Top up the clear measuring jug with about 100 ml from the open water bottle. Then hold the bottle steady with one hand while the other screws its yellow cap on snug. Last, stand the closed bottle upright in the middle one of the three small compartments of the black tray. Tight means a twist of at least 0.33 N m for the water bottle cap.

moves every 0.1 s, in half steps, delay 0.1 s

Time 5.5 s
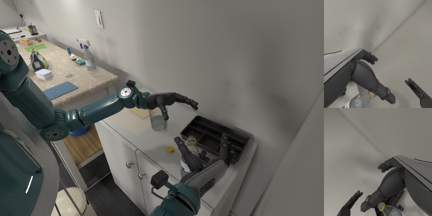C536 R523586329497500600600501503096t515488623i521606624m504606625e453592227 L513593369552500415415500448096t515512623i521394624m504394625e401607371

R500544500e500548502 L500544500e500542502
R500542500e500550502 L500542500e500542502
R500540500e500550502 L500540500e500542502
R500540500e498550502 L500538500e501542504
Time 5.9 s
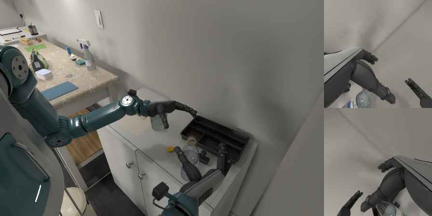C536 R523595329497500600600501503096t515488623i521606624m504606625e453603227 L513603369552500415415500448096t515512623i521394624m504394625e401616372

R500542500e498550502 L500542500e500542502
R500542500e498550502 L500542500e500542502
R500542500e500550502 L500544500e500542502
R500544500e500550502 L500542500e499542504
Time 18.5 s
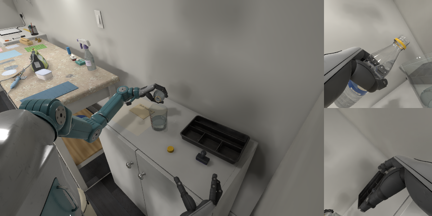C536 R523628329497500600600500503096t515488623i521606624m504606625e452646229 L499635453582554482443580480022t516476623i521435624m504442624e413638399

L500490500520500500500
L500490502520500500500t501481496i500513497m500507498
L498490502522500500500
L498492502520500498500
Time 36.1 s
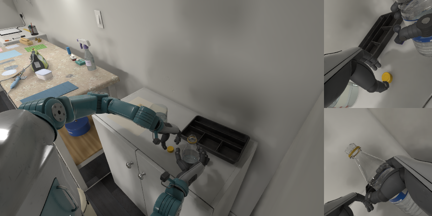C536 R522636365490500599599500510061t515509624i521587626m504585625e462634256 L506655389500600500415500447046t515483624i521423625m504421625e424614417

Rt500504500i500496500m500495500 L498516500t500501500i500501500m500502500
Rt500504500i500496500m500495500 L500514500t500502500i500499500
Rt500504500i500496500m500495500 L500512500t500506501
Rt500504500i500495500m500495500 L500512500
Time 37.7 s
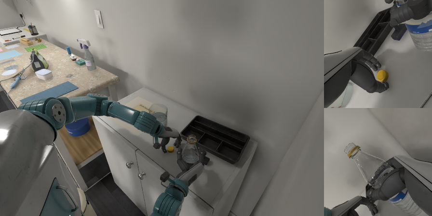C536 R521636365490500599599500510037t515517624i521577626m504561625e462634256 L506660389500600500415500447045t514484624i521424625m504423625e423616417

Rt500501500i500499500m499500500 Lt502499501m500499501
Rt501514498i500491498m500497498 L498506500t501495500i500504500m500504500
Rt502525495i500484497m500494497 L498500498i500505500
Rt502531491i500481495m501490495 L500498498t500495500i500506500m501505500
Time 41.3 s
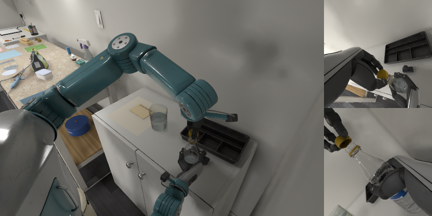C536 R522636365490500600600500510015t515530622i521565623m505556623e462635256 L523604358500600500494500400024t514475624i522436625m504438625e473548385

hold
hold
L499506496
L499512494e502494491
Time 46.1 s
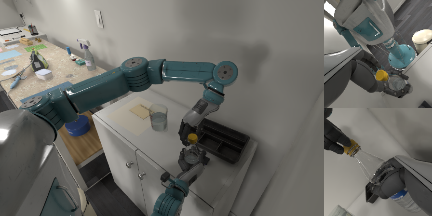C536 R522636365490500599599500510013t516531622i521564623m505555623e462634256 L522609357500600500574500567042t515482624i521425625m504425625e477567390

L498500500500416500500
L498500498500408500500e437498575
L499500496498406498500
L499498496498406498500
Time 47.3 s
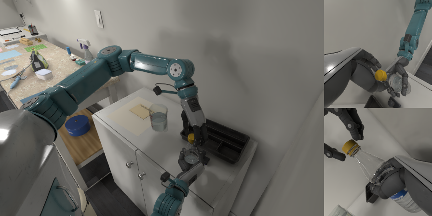C536 R522636365490500599599500510013t516531622i521564623m505555623e462634256 L522609356500600500457500590042t515482624i521425625m504425625e452565415

Lt500495500i500505500m500505500
hold
Lt500496500i500505500m500505500
Lt500497500i500505500m500505500
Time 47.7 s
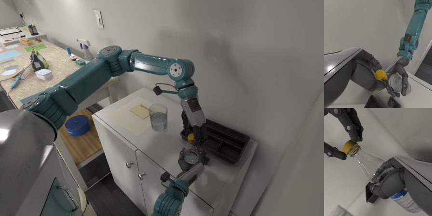C536 R522636365490500599599500510013t516531622i521564623m505555623e462634256 L522609356500600500457500590032t516477624i521431625m504430625e453565415

Lt500497500i500505500m500505500
Lt500497500i500505500m500505500
Lt500501500i500505500m501500500
Lt500494499i500504499m500502499
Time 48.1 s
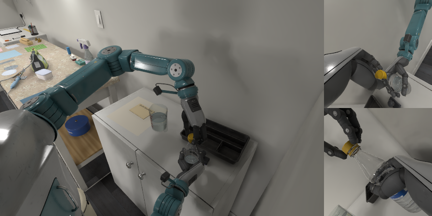C536 R522636365490500599599500510013t516531622i522564623m505555623e462634256 L522609356500600500457500590027t516476624i521435626m504434626e453565415

Lt501482496i500510497m500505498
Lt502473492i500514495m500508497
Lt501480494i500511496m500507498
Lt501480494i499513495m501509497
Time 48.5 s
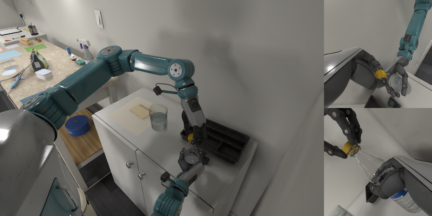C536 R522636365490500599599500510013t516531622i522564623m505555623e462634256 L522609356500600500457500590023t516473624i522437625m504434625e453565415

hold
Li499513496
hold
L500500500500504500500
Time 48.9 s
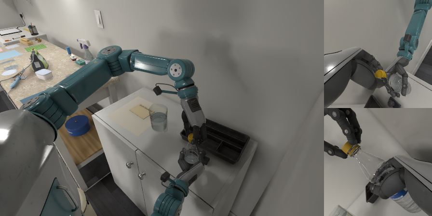C536 R522636365490500599599500510013t516531622i522564623m505555623e462634256 L522609356500600500457500590023t516473624i521437625m504434625e453565415

L500500500500522500500e513496491
L500500500500538500500
L500500502500544500500
L502500502500542500500
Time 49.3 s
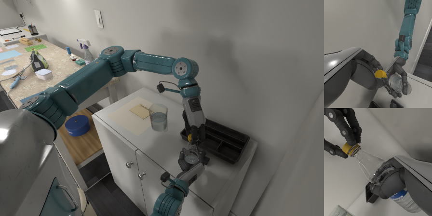C536 R522636365490500600600500510013t516531622i522564623m505555623e462634256 L522609356500600500477501597023t516473624i522437625m504434625e456566412

L504500501500540500500
L504500501500540500500
L504498501502540500500t500479493i499514495m500509497
L504500501502536500500t500476492i499516495m500510497
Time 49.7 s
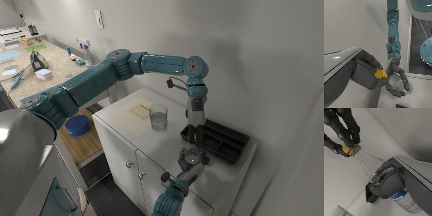C536 R522636365490500600600500510013t516531622i521564623m505555623e462634256 L523609356500600500506500600022t518473624i522437625m504435625e463567407

L502500500500524500500t499473490i499518493m500510496
L500500500t498472490i499519493m501510496
Lt496472490i498519493
hold
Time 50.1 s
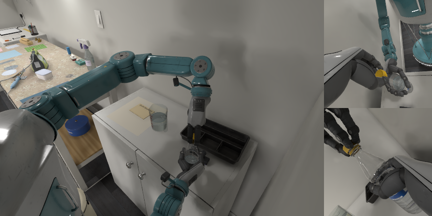C536 R522636365490500600600500510013t517531622i521565623m505555623e462634256 L523609357500600499516501599021t520473624i522437625m504436625e465567405

hold
L502500500502508500500e510490490
L504500501500522500500
L506500499500534500500t495472489
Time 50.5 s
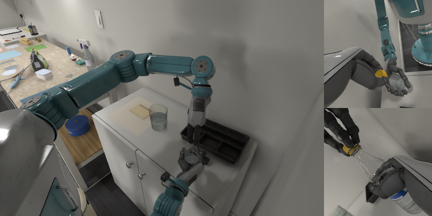C536 R522636365490500600600500510014t517531622i521565623m505555623e462634256 L523609357500600500523500597021t520473624i520436625m504436625e467566404

L504500499500536500500
L504500499500536500500
L506500499500538500500t492473490
L506500499502530500500
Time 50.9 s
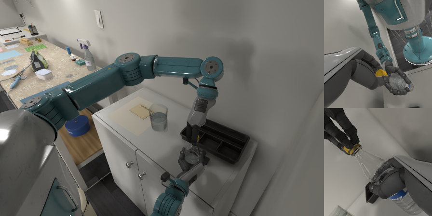C536 R522636365491500600600501509014t518531622i521565623m505555623e462635256 L524609356500600499546501589021t523472624i520436626m504436625e472567397

Rt499517495 Lt489473490i500520492
hold
Lt488473489
hold
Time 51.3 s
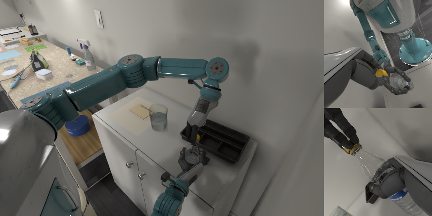C536 R522636365491500600600501509013t518531622i521565623m505555623e462635256 L524609356500600500551500586021t523472624i520436625m504437625e474567395

Rt497516495 L502500500500506500500t486473489
L502500500500516498500
L506500497500528498500
L507500497500534500500t486473489
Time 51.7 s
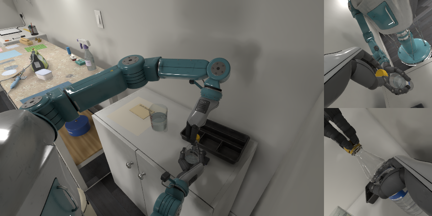C536 R522636365491500600600501509013t517531622i521565623m505555623e461635256 L525609356500600500558500581021t522472624i520435625m504436625e475567393

L507500497500532500500
L504500497500520500500e512492475
hold
L502500500502504498500
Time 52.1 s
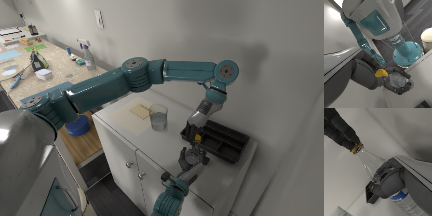C536 R522636365491499600600501509011t517532622i521564623m505553622e462634256 L525609356499600499569501573022t521472624i520435625m504436625e478567388

hold
hold
L502500502500510500500
L502500500500518500500
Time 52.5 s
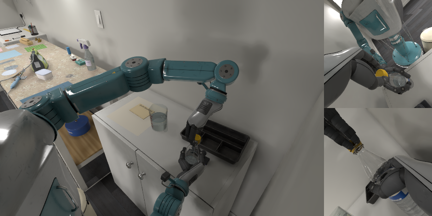C536 R522636365491499600600501509011t517532622i521564623m505553622e462634256 L525609356499600499570501571022t521472624i520435625m504436625e479567388

Rt496516495m500494498 L504500497502524498500
L504500499502526498500
L504500499502522500500
Lt486474490i500520493m501511496
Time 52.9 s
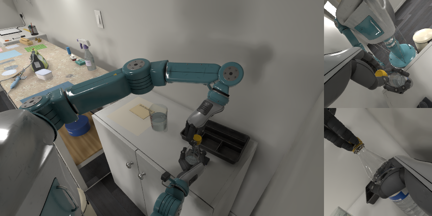C536 R522635365491499600600501509011t517532622i521564623m505552622e462634256 L525609356499600500580501560021t521471624i520436625m504436625e481567383

L502500500500506498500
L502500500
hold
Lt490482494i500513496m501508497
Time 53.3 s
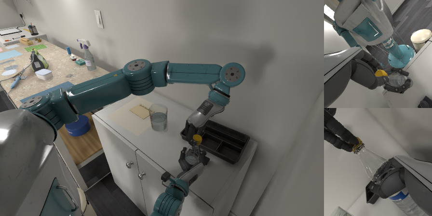C536 R522635365491499600600501509011t517532622i521564623m505552622e462634256 L526609356500600499581501559020t521471624i521436625m503435625e481567383

Lt496495499i500504499m501503499
Lt500501500i500499500m500499500
Lt499502500i499499500
Lt497502500i499499500m500498500
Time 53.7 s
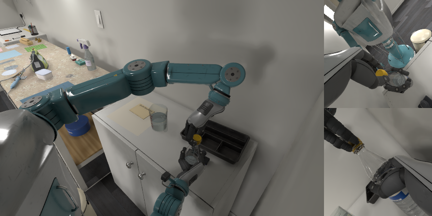C536 R522635365490499600600501510011t517532622i521564623m505552622e462634256 L526609355500600499581501559024t523473624i522433626m503434626e481567383

Lt498502500i499500500m500498500
L500502502t497506500i499496500m500494500
Lt495512500i499490499m501488499
Li499488498m501488499
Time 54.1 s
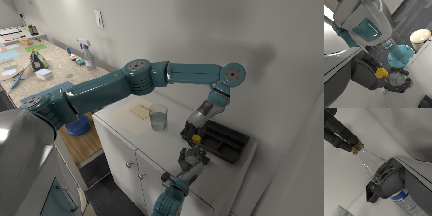C536 R522635365490500599599501510010t515532622i521564623m505552622e462634256 L525609356500600499581500558036t520478624i521427626m503428626e481567383

Lt496507500i500490498m501493499
Li500497500m500498500
Li500501501
L500500500t499500500i500503501
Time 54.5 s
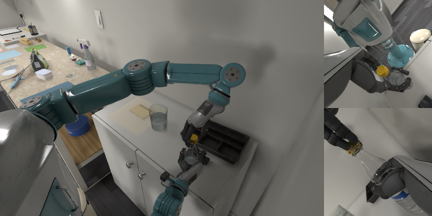C536 R522636365490500599599500510010t513532621i522563623m505552622e462634256 L526609356500600499581500558050t516485624i521419625m504421625e481567383

L498500500
L494500501
L493500503
L494500503500490500500
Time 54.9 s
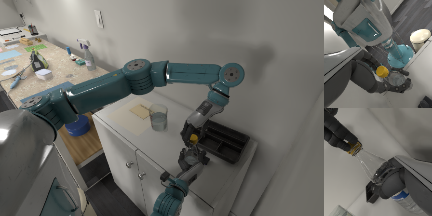C536 R522636365490500599599500510010t513532621i522563623m505552622e462634256 L525609356500600500581500558049t515485624i521421625m504421625e480567384

Rt502516495m499495498 L498500500500456500500
L500500500500420500500e457498572
L498500502500402500500
R500504500 L500500500500398500500
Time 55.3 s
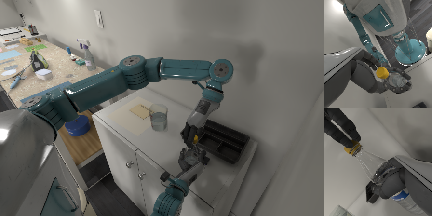C536 R522635365490500599599499510010t513532621i521563623m504552622e462634256 L524609356500600501546499589049t515485624i521421625m504421625e473567397

L500500498498396500500e428496579
L502500500498396500500
L500500500498396500500e428486559
Rt503516495 L500500498498408498500
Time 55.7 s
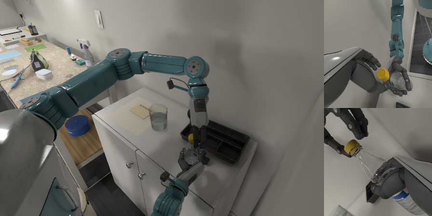C536 R521635365490500599599499510010t513532621i521563623m504552622e462634256 L524609356500600501474499596049t515485624i521421625m504421625e458565411

L500498498498444498500
L500498500498478500500
hold
hold
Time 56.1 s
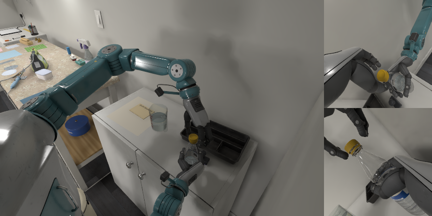C536 R522636365490500599599499510010t514532621i521563623m504552622e462634256 L524609356500600500450500587049t515485624i521421625m504421625e453564414

L496502501t500497500i500503500m500503500
L494502501t500495500i500505500m500505500
L494502501
Lt500496500i500505500m500504500
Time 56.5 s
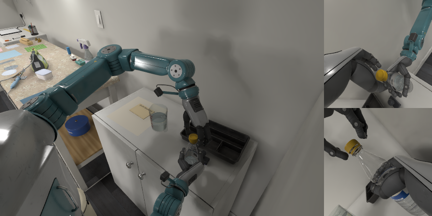C536 R522636365490500599599499510010t514532621i521563623m504552622e462635256 L523609356500600500450500587041t516481624i521425625m504425625e453564414

L500500500t500496500i500505500m500504500
Li500505500m500504500
Lt499496500i500505500m500504500
Lt499496500i500505500m500504500
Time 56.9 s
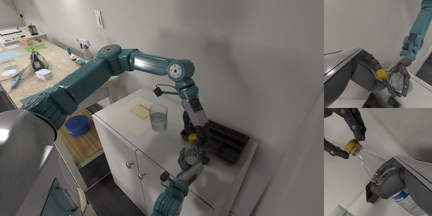C536 R522636365490500599599499510010t514532621i521563623m504552622e462635256 L523609356500600500450500587033t516478624i521431625m504430625e453564414

Li500505500m500504500
L500500500500502500500t500501500i500505500m500504500
L502500502500514500500i501500500m500504500
L504502501500526500500m500504501
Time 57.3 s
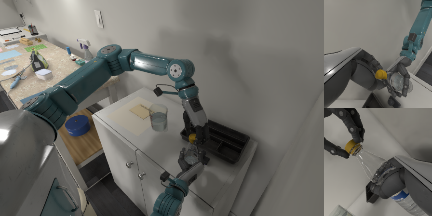C536 R521636365490500599599499510010t515532621i521563623m504552622e462635256 L523609356500600500454500589028t515478624i521435626m504434625e453564414

L504502501500530500500i500499500m500504501
L504500501500532500500m500505500e520498486
Rt503516495i499493499m501496499 L505500503500532500500t500495499i499503499m500502499
L505500503500530500500t501487498i500508498m500503498
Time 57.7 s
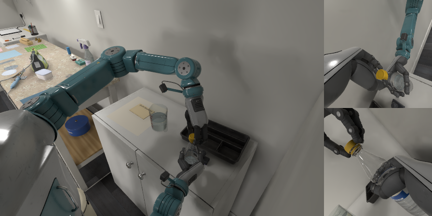C536 R522636365490500599599499510010t515532621i521563623m504552622e462635256 L524609356500600500475500597027t516478624i521434626m504438626e458565411

L502500502500520500500t501484497i500510497m500503498
L500500500t500483496i500511497m500505498
Lt500482495i499513496m501506497
Lt500479494i499515495m501507497
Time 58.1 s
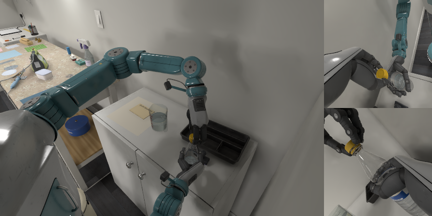C536 R522636365490501600600499510011t516532622i521564623m505552623e462635256 L524609356500600500484500599024t516475624i521434625m504438625e459565410

Lt501476492i499517494m501508496
L500500500500506500500i499518494m500508497
L502500502500518500500t501475492
L504500501500528500500
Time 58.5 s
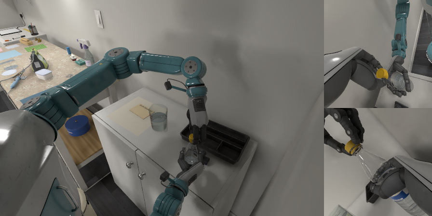C536 R522636365490500600600499510011t516532621i521564623m505552623e462635256 L524609356500600500489500599023t516474624i521434625m504439625e461566409

L504500501500532500500t501473491i499520493m501508497
L502500500500534500500t499473491
L502500500500534500500
L502500500500526500500t496473490
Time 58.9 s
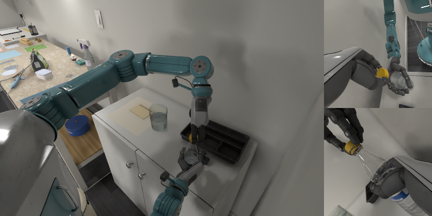C536 R522636365490500600600499510011t516532622i521564623m505552623e462635256 L525609356500600499512501599022t521474624i521434625m504440625e466567404

hold
Lt493474490i500521492m500505497
hold
hold
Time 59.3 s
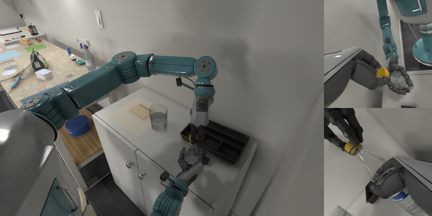C536 R522636365491500600600499509011t516532622i521564623m505552623e461635256 L525609356500600499517501599021t521473624i521434625m504441624e467567403

L500500502502518500500t491474491e511494486
Rt500516495i500492498m500496498 L502498502502532500500
L502498500500538500500
L502500500500536500500t489474490i499522492m501505498
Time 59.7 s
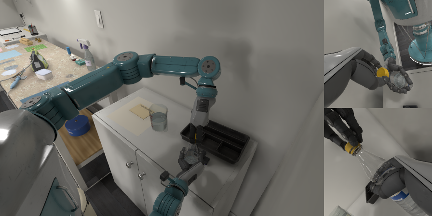C536 R522636365491500600600500509011t516532622i521564623m504552622e461635256 L525609356500600500533500595021t522473624i522433625m504441624e470567399

L500500500500524500500
hold
Lt486475490
L500500500502504500500
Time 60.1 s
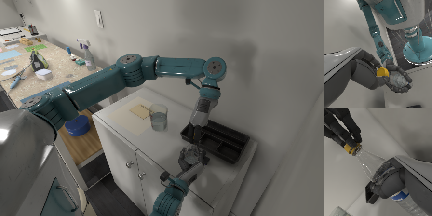C536 R522636365491500600600500509010t516532622i521563623m504552622e461635256 L525609356500600499541501591021t523473624i522433625m504441624e472567397

hold
L502500500502512500500t485475490m501505498
L502500502500524500500
L502500500500536500500
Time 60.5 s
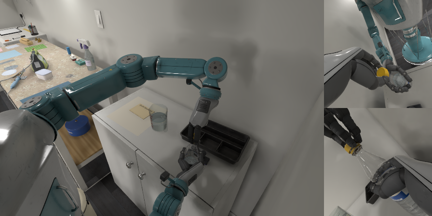C536 R522636365491500600600500509010t516532622i521563623m504551622e461635256 L526609356500600499547501588021t522473624i521433625m504440624e474567395

L502500500500540500500e525494461
L502500500502532500500t495475491i498526491m500505500
Lt511486496i499516495m500506499
Ri499491498m500499500 Lt510492498m500508497
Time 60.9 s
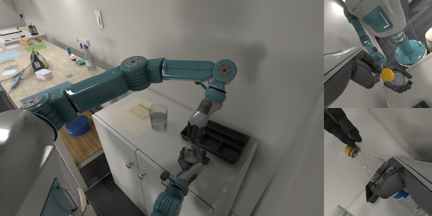C536 R522636365490501599599500510009t516533621i521564623m504550622e462634256 L526609356500600499565501576000t508451617i520450621m505443625e478567389

Lt509492498i500509497m500510496
Lt507491497i499510496m500510496
L500500502500500500500t506490496m500510496
Lt504510507i500490504m500502501
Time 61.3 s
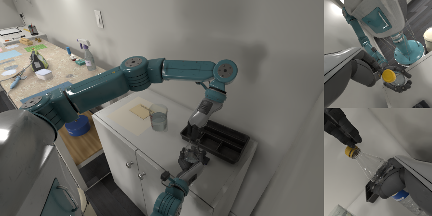C536 R522636365490501599599500510010t516533621i520564623m504551622e462634256 L526609356500600500565500576000t511451618i521452622m504445625e478567389

Lt504508506m500504500
R500500500500500500500 L500500500
Lt503502502i500498501m500502499
Lt503491497i499509497m500504498
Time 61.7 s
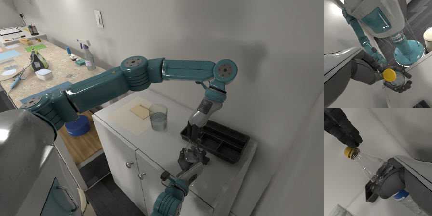C536 R522636365490502599599501510009t515533621i520564623m504551622e462634256 L526609356500600500565500576000t514458624i521442626m504448625e478566389

Lt503480491i499516494m501507496
Lt504475487i499519492m501510495
L500496500t504480489i499514493m501507496
L500482500t501499498i500499499m500493500
